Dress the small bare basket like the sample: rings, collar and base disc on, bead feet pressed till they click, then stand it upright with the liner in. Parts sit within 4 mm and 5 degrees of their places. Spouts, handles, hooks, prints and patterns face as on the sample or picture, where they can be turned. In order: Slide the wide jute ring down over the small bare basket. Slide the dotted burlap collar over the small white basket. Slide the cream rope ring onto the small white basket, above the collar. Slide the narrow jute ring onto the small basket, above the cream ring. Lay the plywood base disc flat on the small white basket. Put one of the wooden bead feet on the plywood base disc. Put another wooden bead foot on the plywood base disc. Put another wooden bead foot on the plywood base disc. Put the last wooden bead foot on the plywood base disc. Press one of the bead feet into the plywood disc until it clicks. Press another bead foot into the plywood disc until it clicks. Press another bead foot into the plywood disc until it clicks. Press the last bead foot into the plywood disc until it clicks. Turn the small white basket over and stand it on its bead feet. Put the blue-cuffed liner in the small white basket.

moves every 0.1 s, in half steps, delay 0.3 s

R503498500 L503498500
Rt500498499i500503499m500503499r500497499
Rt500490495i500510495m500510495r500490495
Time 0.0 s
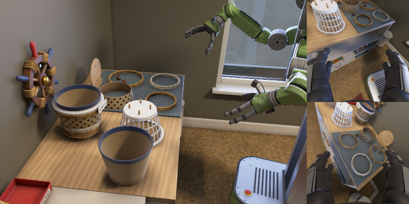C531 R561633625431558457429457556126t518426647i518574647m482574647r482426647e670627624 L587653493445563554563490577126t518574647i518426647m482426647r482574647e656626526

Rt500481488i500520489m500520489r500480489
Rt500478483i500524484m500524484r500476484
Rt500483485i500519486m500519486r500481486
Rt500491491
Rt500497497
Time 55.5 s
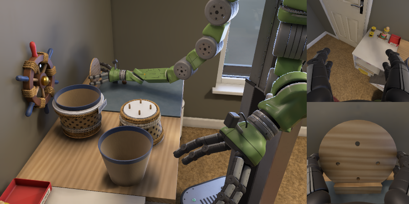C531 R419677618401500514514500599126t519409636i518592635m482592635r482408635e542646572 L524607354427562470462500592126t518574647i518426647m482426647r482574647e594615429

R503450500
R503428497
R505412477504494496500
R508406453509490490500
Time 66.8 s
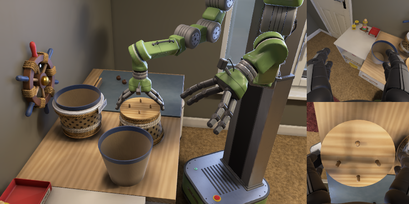C531 R487664510500600498400500502126t519403630i518598632m482597632r482403632e540605569 L532607417427562471463500593126t518574647i518426647m482426647r482574647e604614492

R501480501
hold
hold
hold
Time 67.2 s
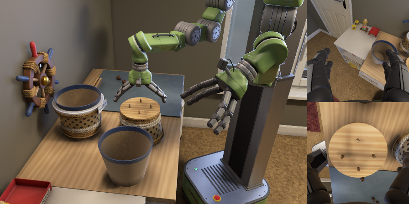C531 R487656510499600498400500502126t519400627i518601629m482601630r482397628e540602569 L533607417427562471463500593126t518574647i518426647m482426647r482574647e604614492

R499494513499504501500t500506506i500493504m500493504r500507504
R497490527496508502500t500512510i500488508m500488508r500513508
R492486547494512503500t500512509i500487508m500487508r500512507
R488484564493516505500t500512509i500488508m500488508r500511507
R484488577493522505500t500511508i500490507m500490507r500510507
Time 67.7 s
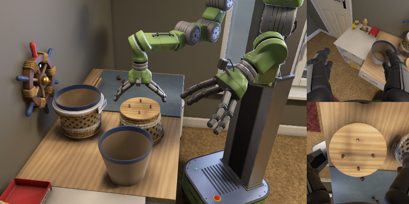C531 R487656511499600498400499503126t519401629i518599631m482599631r482399630e540602569 L532607417427562471463500593126t518574647i518426647m482426647r482574647e604614492

R481492586493524505500t500510507i500488508m500488508r500513509
R482500589493524505500t500510505i500487506m500487506r500513507
R482506589492526506500t500509503i500486504m500486504r500514505
R482512589492526506500t500507502i500488502m500488502r500514502
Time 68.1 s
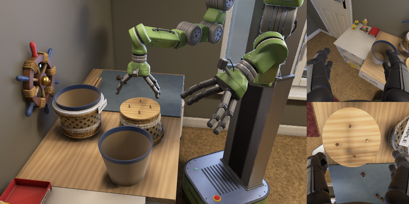C531 R484653522496600493401497515126t519417641i518584640m482584641r482414639e543605579 L533607417427562471463500593126t518574647i518426647m482426647r482574647e604614492

R483518587495524506500t500505500i500489500m500489500r500511500
R481522586495524506500t500504500i500489500m500489500r500511500
R481524586492524506500t500505500i500489500m500489500r500512500
R481524586492524506500t500509500i500488500m500489500r500512500
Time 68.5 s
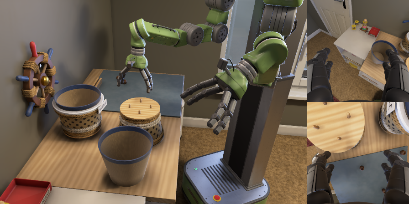C531 R480654541490599488406494534123t519429647i518568647m482568647r482431647e547611592 L533607417427562471463500593126t518574647i518426647m482426647r482574647e604614492

R483526584492524506500t500511500i500488500m500489500r500512500
R483524584493526507500t500510500i500489500m500489500r500512500
R483524584493526507500t500509500i500488500m500489500r500512500
R483526584492524506500t500509500i500488500m500488500r500512500
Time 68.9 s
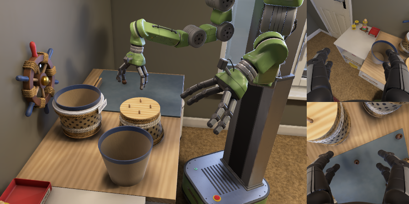C531 R475659558483597485414493550102t519436647i518554647m482554647r482446647e553616601 L533607417427562471463500593126t518574647i518426647m482426647r482574647e604614492

R483526584492524506500t500510500i500489500m500488500r500511500
R483526584492526506500t500510500i500495500m500495500r500505500
R483524584493526507500t500510500i500496500m500495500r500504500
R483526584493524507500t500510500
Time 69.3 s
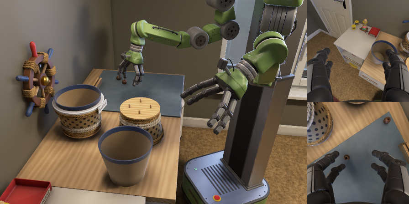C531 R471664576476595482425493565074t519450647i518539647m482540647r482460647e558621609 L533607417427562471463500593126t518574647i518426647m482426647r482574647e604614492

R483526584492524506500t500501499i500495499m500495499r500504499
R483524584492526506500t500504499i500490498m500490498r500510498
R483524582495526506500t500504500i500501500m500501500r500501500
R481524583495524506500t500505500i500498500m500498500r500503500
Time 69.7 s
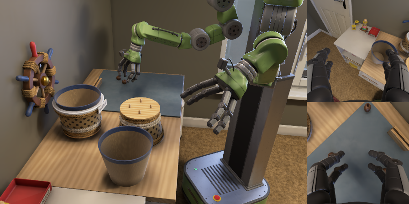C531 R466670593468593482438494578055t519463647i518533647m482533647r482467647e562625614 L532607417427562471463500593126t518574647i518426647m482426647r482574647e604614492

R483526582493524507500i500505501m500505501r500496501
R484522577493522507500t500501500
R488518567495520506500
R491514549496514504500i500501500r500498500
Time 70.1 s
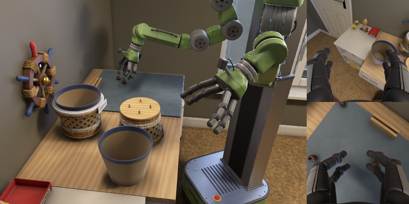C531 R462675611462591483454497589046t519467646i518529646m482529646r482471646e562627618 L532607417427562471463500593126t518574647i518426647m482426647r482574647e604614492

R496510531497508503500
R498504517
R500500506500502500500
hold
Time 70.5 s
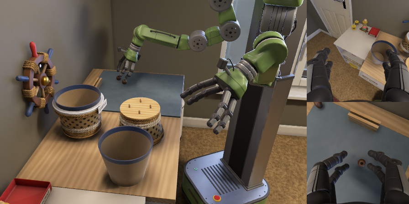C531 R458679625456588484466500594048t519468646i518532647m482532647r482469646e562629620 L532607417427562471463500593126t518574647i518426647m482426647r482574647e604614492

hold
hold
hold
R501498499
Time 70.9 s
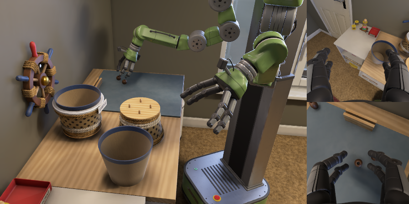C531 R458680627456588485468501595048t519468646i518532647m482532647r482468646e561629621 L532607417427562471463500593126t518574647i518426647m482426647r482574647e604614492

hold
R501500499
hold
hold
R501498501
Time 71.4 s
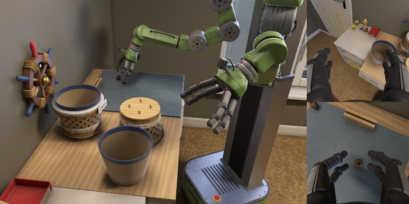C531 R458680626456588485468501595048t519468646i518532647m482532647r482468646e561629621 L532607417427562471463500593126t518574647i518426647m482426647r482574647e604614492

R499506501t500505500i500495500m500495500r500505500
R494520503501500501500
R494534503t500504500i500495500m500495500r500505500
R497542503t500504500i500494499m500494499r500506499
R500538503t500511497i500483495m500483495r500516495
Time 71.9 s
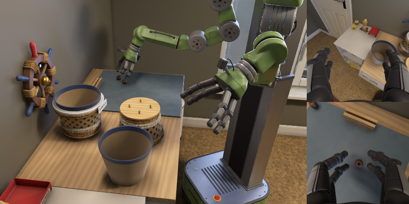C531 R457681626456588485468500595043t519471646i518530647m482530647r482470646e561629621 L533607417427562471463500593126t518574647i518426647m482426647r482574647e604614492

R503530503t500500501i500501500m500500501r500500501
R503518500t500497501i500505502m500505502r500495502
Ri500508502
Rm500504500
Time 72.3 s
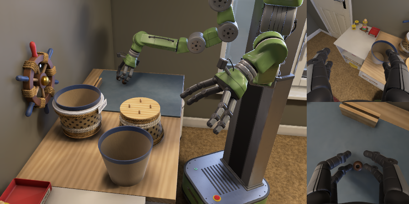C531 R457690627455588485468500595023t519479645i518518644m482518644r482481644e560632621 L532607417427562471463500593126t518574647i518426647m482426647r482574647e604614492

Ri500501500m500501500r500499500
hold
R501500501t500505500i500495500m500494500r500506500
R501502501i500490500r500508500
R501502501t500505500i500495500m500494500r500505500
R501502501t500505500i500495500m500494500r500506500
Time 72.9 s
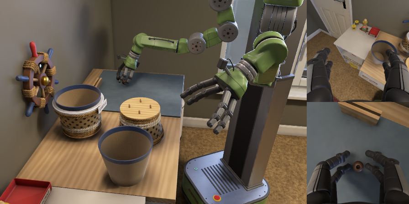C531 R457691626455588485468500595035t519474647i518526646m482526647r482474647e560632621 L532607417427562471463500593126t518574647i518426647m482426647r482574647e604614492

Rt500505500i500497500m500499500r500501500
R501500501t500502499i500495499m500494498r500506498
hold
Rt500500499r500506498
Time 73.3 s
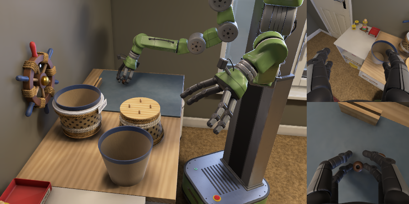C531 R457692626455588485468500595022t519481647i518519646m482520647r482480647e560633621 L532607417427562471463500593126t518574647i518426647m482426647r482574647e604614492

R503494500i500499499
R503480497
R505462483500496500500
R511446458500492500500
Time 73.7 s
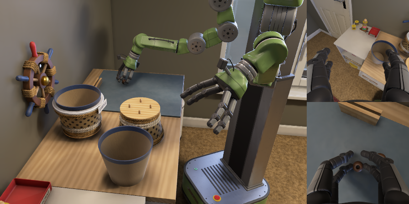C531 R457692626455588485468500595015t519483646i518514646m482520647r482480647e560633621 L532607417427562471463500593126t518574647i518426647m482426647r482574647e604614492

R515442433500488500500
R517446416500484500500
R521454406499482499500
R521458400499482499500
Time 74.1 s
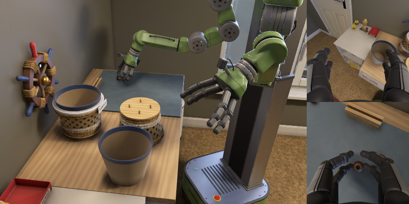C531 R458685622456588484466500594014t519483645i518514645m482520647r482480647e562631620 L532607417427562471463500593126t518574647i518426647m482426647r482574647e604614492

R521460400499480499500
R522462398499480499500
R524464400497480500500
R524464400499480501500
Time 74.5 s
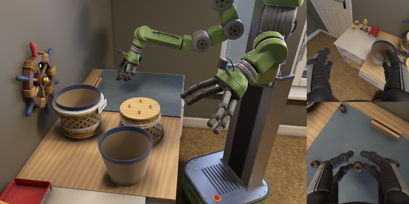C531 R462675603458588479455499589014t519483645i518514645m482520647r482480647e565628616 L533607417427562471463500593126t518574647i518426647m482426647r482574647e604614492

R521462400500480500500
R521462400499480499500
R521462400499480499500
R522462401499480499500
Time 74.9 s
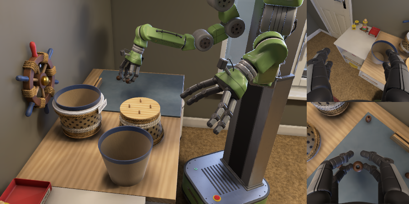C531 R467667581461588473443499582014t519483645i518514645m482520647r482480647e566625613 L532607417427562471463500593126t518574647i518426647m482426647r482574647e604614492

R522462401499480499500
R522462401497480500500
R522462401497480500500
R521462400500480500500
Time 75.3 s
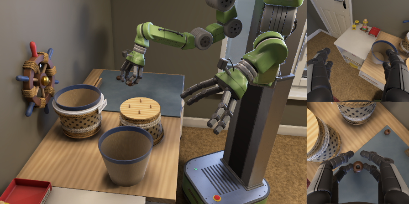C531 R471659559466589469431499573014t519483645i518514645m482520647r482480647e562621608 L532607417427562471463500593126t518574647i518426647m482426647r482574647e604614492

R521466400500482500500
R522470398497480500500
R522476398497480500500
R523486397499480499500
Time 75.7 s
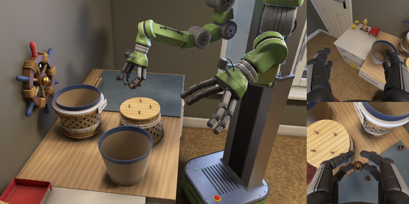C531 R476651537471589464422499562014t519483645i518514645m482520647r482480647e557617600 L533607417427562471463500593126t518574647i518426647m482426647r482574647e604614492

R522496398499480499500
R521506403499482501500
R517512418499484501500
R514512443497488500500
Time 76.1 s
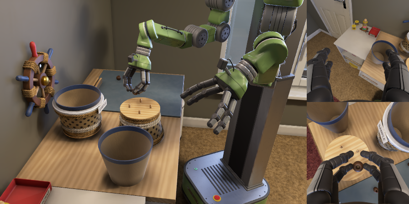C531 R481647515477589460414500550014t519483645i518514645m482520647r482480647e552612589 L533607417427562471463500593126t518574647i518426647m482426647r482574647e604614492

R508508470497494500500
hold
R500498503
hold
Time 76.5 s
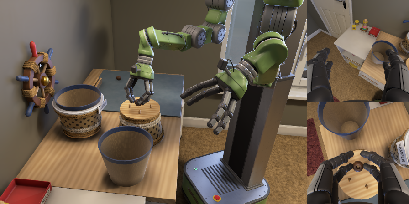C531 R485649497482589458408500540014t519483645i518514645m482520647r482480647e548609579 L532607417427562471463500593126t518574647i518426647m482426647r482574647e604614492

hold
hold
hold
hold
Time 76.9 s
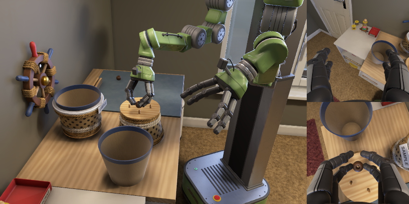C531 R485649495482588457408500539014t519483645i518514645m482520647r482480647e548609578 L533607417427562471463500593126t518574647i518426647m482426647r482574647e604614492

R500498506
hold
hold
hold
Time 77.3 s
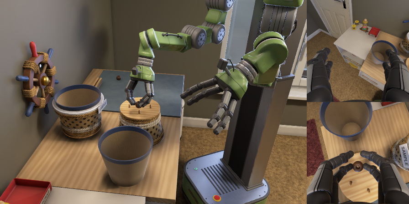C531 R485650495482588457408500539014t519483645i518514645m482520647r482480647e548609578 L533607417427562471463500593126t518574647i518426647m482426647r482574647e604614492

hold
R504508501
R506518503
R506520503
R503518503
R502518504
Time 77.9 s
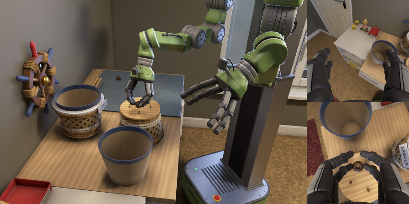C531 R485650495482588457408500539014t519483645i518514645m482520647r482480647e548609579 L533607417427562471463500593126t518574647i518426647m482426647r482574647e604614492

R500516503
R500510503
hold
hold
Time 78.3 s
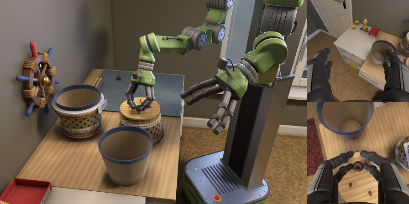C531 R486655495482588457408500539014t519483645i518514645m482520647r482480647e549611579 L533607417427562471463500593126t518574647i518426647m482426647r482574647e604614492

hold
hold
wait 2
R501496501t500498500i500502500m500496498r500504498
Rt500493501i500508501m500503499r500498499
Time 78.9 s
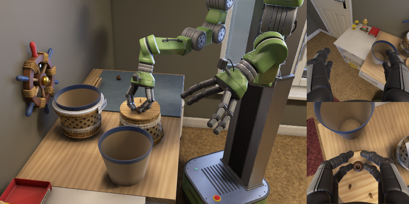C531 R486656495482588457408500539014t519483645i518514645m482520647r482480647e549612579 L533607417427562471463500593126t518574647i518426647m482426647r482574647e604614492

Rt500487501i500515502m500509500r500490500
Rt500487501i500516501m500511500r500488500
hold
R502494504
R500482506i500502500
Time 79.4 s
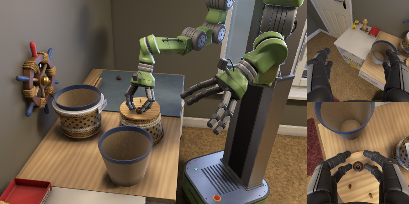C531 R486656495482588457408500539034t519474646i518524646m482525646r482475646e549612579 L533607417427562471463500593126t518574647i518426647m482426647r482574647e604614492

R495468514499502501500
R476462538497506503500
R459466566496512504500
R446482583493514505500
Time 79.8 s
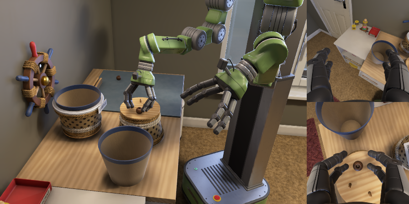C531 R485654496482588457408500540048t519468647i518532646m482532646r482468646e549611579 L532607417427562471463500593126t518574647i518426647m482426647r482574647e604614492

R441498592492516506500
R439510594493518507500
R438512592493518507500
R439516591493518507500
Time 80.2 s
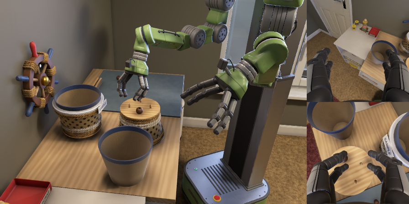C531 R476648509475586455412499547048t519468647i518532646m482532646r482468646e548611586 L533607417427562471463500593126t518574647i518426647m482426647r482574647e604614492

R439516591492518509500
R438516592492518509500
R436518591492518506500
R435526587492518506500
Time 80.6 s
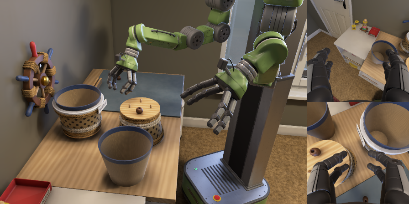C531 R462651528465582454419498558048t519468647i518532646m482532646r482468646e549616595 L533607417427562471463500593126t518574647i518426647m482426647r482574647e604614492

R430532580492518509500
R428540573493518507500
R427546566493520507500
R425554556492520509500
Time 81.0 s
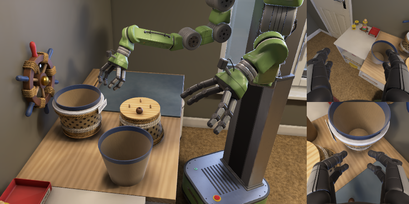C531 R447656546456577454427498568048t519468647i518532646m482532646r482468646e547619602 L533607417427562471463500593126t518574647i518426647m482426647r482574647e604614492

R426560549492518509500
R426562543495518509500
R431558537495516509500
R449544527495512506500
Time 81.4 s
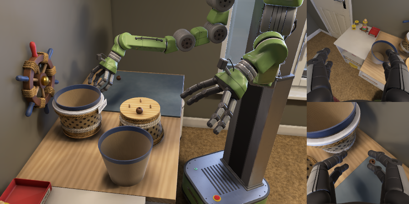C531 R431666559446572457437499578048t519468647i518532646m482532646r482468646e541623605 L532607417427562471463500593126t518574647i518426647m482426647r482574647e604614492

R468528517496510504500
R485512508
hold
hold
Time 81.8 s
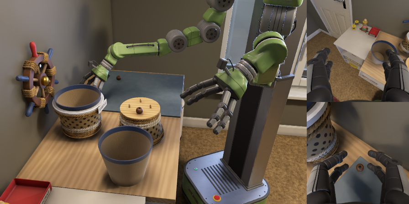C531 R417677566439568460445500583048t519468647i518532646m482532646r482468646e532624606 L532607417427562471463500593126t518574647i518426647m482426647r482574647e604614492

hold
hold
hold
hold
